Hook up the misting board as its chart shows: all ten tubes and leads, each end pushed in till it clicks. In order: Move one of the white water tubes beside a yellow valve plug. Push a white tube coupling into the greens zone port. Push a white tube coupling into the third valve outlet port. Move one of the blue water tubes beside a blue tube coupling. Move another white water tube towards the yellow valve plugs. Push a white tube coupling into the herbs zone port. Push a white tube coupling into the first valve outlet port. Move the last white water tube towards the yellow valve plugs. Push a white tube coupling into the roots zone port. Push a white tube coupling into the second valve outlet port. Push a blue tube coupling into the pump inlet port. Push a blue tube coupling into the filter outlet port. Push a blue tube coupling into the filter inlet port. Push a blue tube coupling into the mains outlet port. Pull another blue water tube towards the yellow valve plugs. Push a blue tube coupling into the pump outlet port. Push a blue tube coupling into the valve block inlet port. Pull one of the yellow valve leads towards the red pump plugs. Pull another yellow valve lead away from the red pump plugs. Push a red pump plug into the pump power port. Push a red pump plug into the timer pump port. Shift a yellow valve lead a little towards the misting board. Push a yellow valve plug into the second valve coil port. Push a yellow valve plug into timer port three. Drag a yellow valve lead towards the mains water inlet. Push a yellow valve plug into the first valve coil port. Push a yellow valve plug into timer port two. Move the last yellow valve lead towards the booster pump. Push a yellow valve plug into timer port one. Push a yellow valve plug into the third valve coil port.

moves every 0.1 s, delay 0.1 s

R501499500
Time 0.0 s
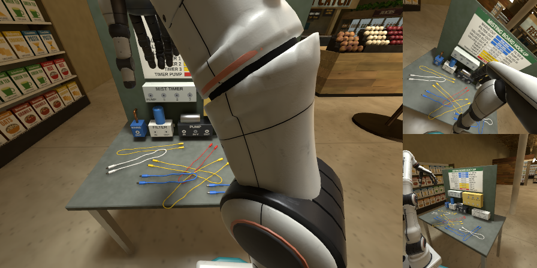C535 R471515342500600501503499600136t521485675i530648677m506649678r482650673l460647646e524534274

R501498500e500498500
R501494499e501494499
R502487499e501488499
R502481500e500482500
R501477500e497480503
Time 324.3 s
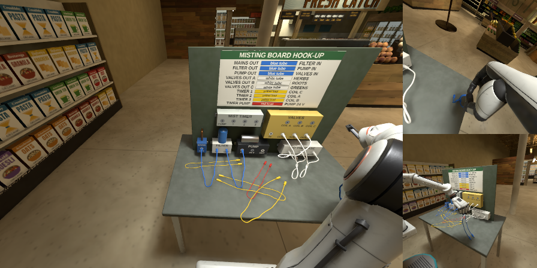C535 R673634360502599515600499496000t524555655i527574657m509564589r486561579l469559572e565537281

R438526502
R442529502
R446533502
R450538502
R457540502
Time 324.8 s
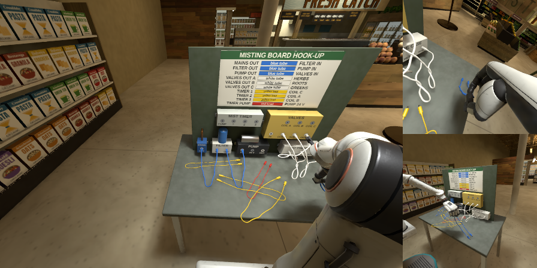C535 R642650361502599515600498496000t524555655i527574657m509564589r486561579l469559572e556534278

R464542501
R469543501
R474543500
R479543500
R484541500
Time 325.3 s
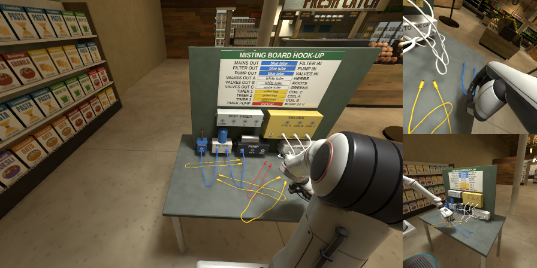C535 R624674362501599514600499496000t524555655i527574657m509564589r486561579l469559572e558537288

R488540500
R493535499
R495529499
R497522499
R499517499
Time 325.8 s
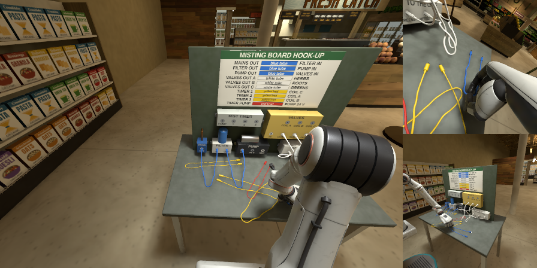C535 R619693362500599514600500496000t524555655i527574657m509564589r486561579l469559572e563544301

R500510499
Ri505477484
R499501500
hold
hold
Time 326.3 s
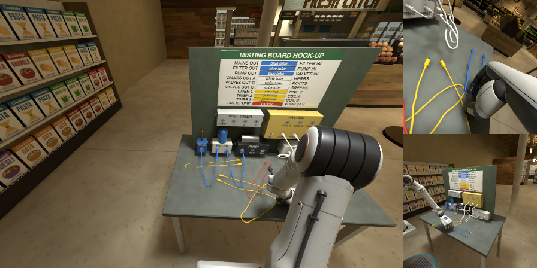C535 R619697362501599515600500496000t524555655i527573657m510564589r486561579l469559572e564545303

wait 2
Rt504522487i505479485m500500501r500500501
R499500500t502511493i502492492m500497505r500500504l501498504
Rt500496498i499509498m499498511r500495508l502496507
Rt500489500i498515500m499499513r500497512l501497510
Rt500487501i498516501
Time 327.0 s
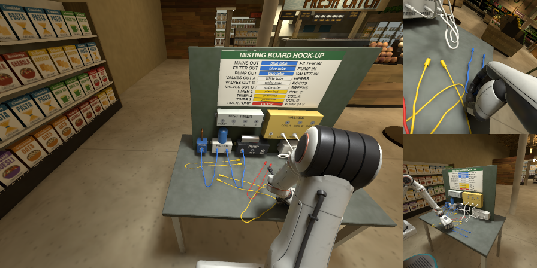C535 R619697362500599514600500496000t524554653i526578655m509561598r486557586l470556578e564545303

Rt500492501i499508501m500500503
Rt500498500m500500502r500500502l500500502
Ri500499500
hold
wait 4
R500492499
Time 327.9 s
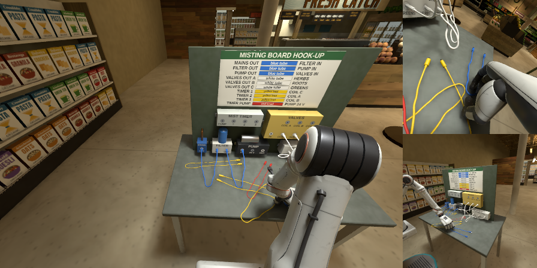C535 R619697362501599514600500496011t524544654i525590656m509562605r486557594l470555585e564545303

R502483498501501500500
R513473494502507498500
R524468490504514497500
R534470489506519497500
R540476490506523496500
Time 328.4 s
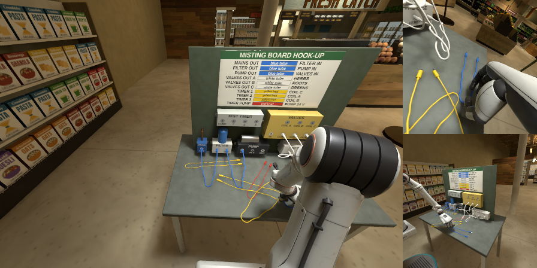C535 R627685360506598519598498482011t524544654i525590656m509562605r486557594l470555585e562540295

R544483496507525495500
R546488502507525495500
R547495509506525495500
R547500517507526494500
R547507524507526494500
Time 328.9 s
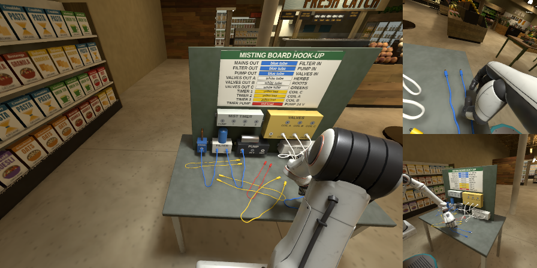C535 R652678361523594525580497440011t524544654i525590656m509562605r486557594l470555585e571548303

R546512528507525494500
R540516529506522495500
R533517525505519495500
R524516518504513496500
R516514511503507497500
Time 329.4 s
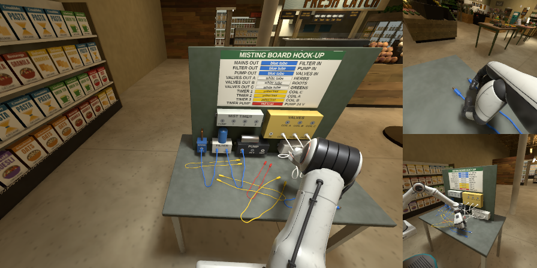C535 R674685375540589521548500412011t524544654i525590656m509562605r486557594l470555585e584570321

R507507505
hold
R499498499
hold
R501499499t500497500i499503500
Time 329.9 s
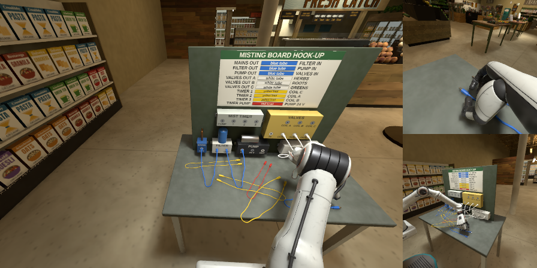C535 R677688378542588522545500410011t524544654i525590656m509562605r486557594l470555585e585573322

R505501498500495500500
R511504496500490500500t500497500
R514507494501489500500
R512509494501489500500
R506510496500493500500
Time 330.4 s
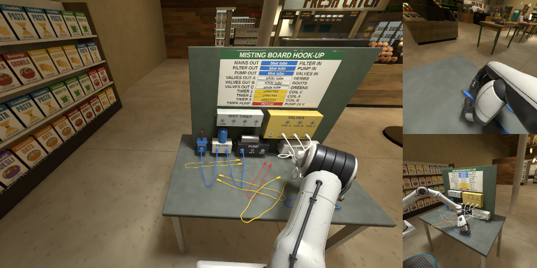C535 R682690377539588527556501417015t524540654i524593657m509562605r486557594l470555585e588572319

R501511499
R499510500
R499508499
hold
R499500499
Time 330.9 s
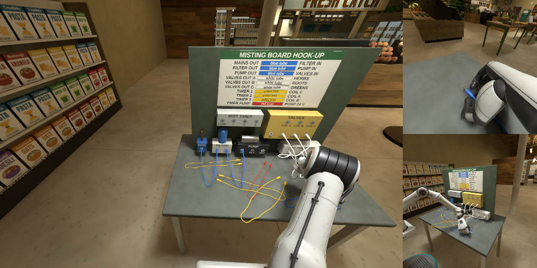C535 R683696376538588528559501420016t524540654i524593657m509562605r486557594l470555585e589574320

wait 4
R499498499
hold
hold
hold
Rt500507500i501495500
hold
Rt500505500i500495500
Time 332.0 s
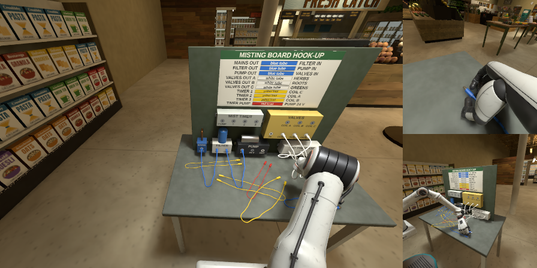C535 R683696376538588529559501420009t524546654i525589657m509562605r486557594l470555585e589574320

Ri500495500
Ri500495500
Rt500501500i501494500
Rt500503500i501494499
R499499499t500504500i501494499
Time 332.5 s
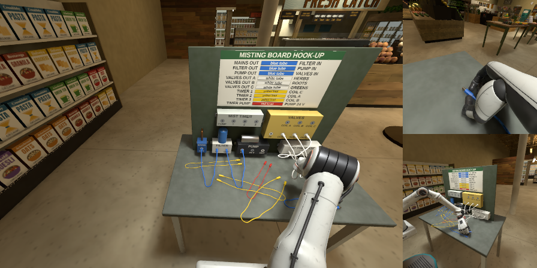C535 R683696376538588529559501420003t524548655i526582657m509562605r486557594l470555585e589574320

R499500499t500500499i500499499
Rt500502498i500498498m500500497r500500497l501500497
R499501499m500500495r500500496l501501496
Rt500504499i500496499r500500496
R499501499m500500495r500500496l501501496
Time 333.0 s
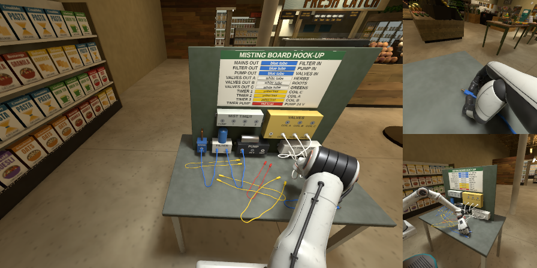C535 R683696376538588529559501419001t524549654i526581656m509562601r486557590l470556581e589574320

Rm500500496r500500496
R500500499t501503499m500500496r500501496l500501497
Rm500500496r500501496l500501497
Rm500500496r500501496l500501497
Rm500500496r499501496l500501497
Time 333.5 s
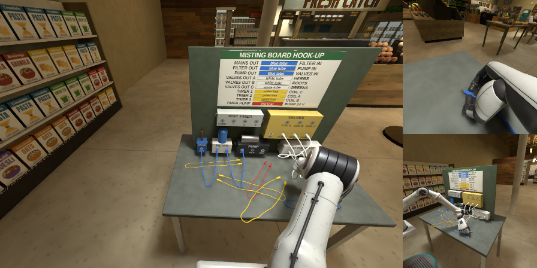C535 R683696376538588529559501419001t525549654i526580656m509562594r486558583l470558575e589574320

Rm500501496r499501497l500501497
R499498499t501509497i502492496m500501499r499502499l500500499
Rt502516493i503485492m500501501r500501501l500500501
R500495499t503522490i504480488m500501501r500501500l501500501
R500489499m500501499r500501499l501500499
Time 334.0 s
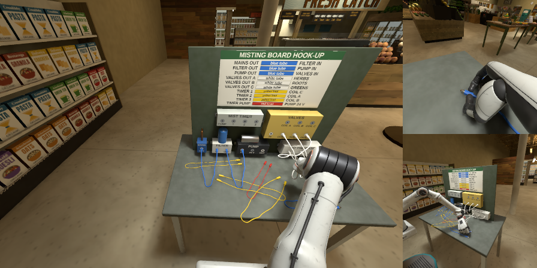C535 R683696376538588529559501419000t524551653i526579656m509563591r486560582l469559574e589574320

R496477497500496499500t504522489i504479487r500501498
R490462493499489499500t504520490i503480488m500500498l500501499
R487456489499483499500t504516492i503484491m500500498r499501498l500501499
R486461487499477499500t504518491i503482489
R485468487499474498500t504521489i500479487
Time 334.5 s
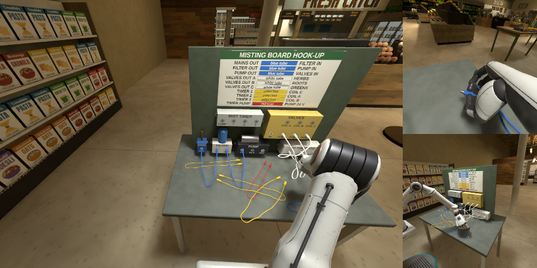C535 R678678373532588536577498436000t524551654i531579656m509564589r485561579l469560572e582556308

R483469489499473498500t505522488
R481468489499473498500
R479466489499473497500
R473465491499475497500i503479487
R465462493498478496500
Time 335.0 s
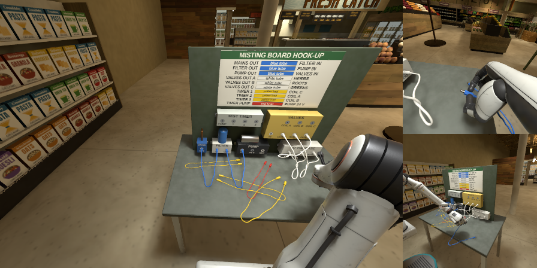C535 R666661368516588545598491482000t523551654i527579656m509564589r485561579l469560572e570540287

R458464499498481494500
R453470509499482494500
R452482521499483494500
R454495531498485494500
R457507539498489495500
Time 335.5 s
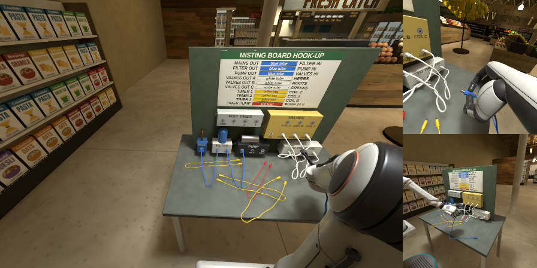C535 R642649374512588546597479515000t523551654i527579656m509564589r485561579l469560572e556533275

R462515544499495495500
R467520547500501495500
R470523547499507496500
R472525547499510497500
R473527547498512497500
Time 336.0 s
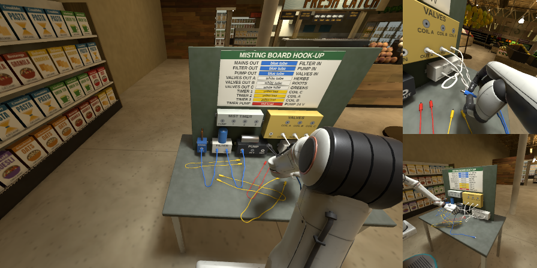C535 R624660399522588542595471510000t523551654i527579656m509564589r485561579l469560572e556540297

R476528547498512497500
R478528548498511497500
R481525546498508497500t504523488i504478486
R484521542498503498500
R490514535499499498500
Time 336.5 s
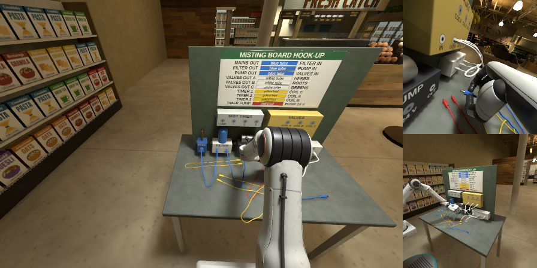C535 R613674423533588533594466495000t523552654i527579656m509564589r485561579l469560572e552560324

R494508527
R498503517
R500499507
hold
Rt504519491i503481489r500501499
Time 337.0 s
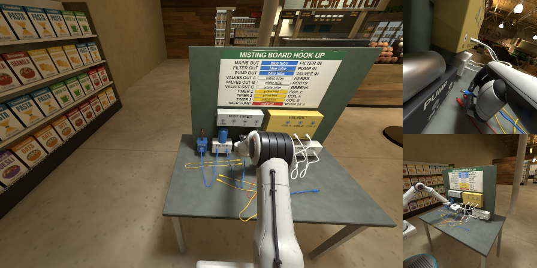C535 R612677432534588534594465496000t523552654i527579657m509564589r485561579l469560572e551566329

R500499499t503515493i502485492m500501498r500502498l500501499
Rt502511495i501489494r500501498
Rt503512495i502487494m500500499r500500499
R501500499i502488494m500500501l501499500
Rt503511495r500500501l501499501
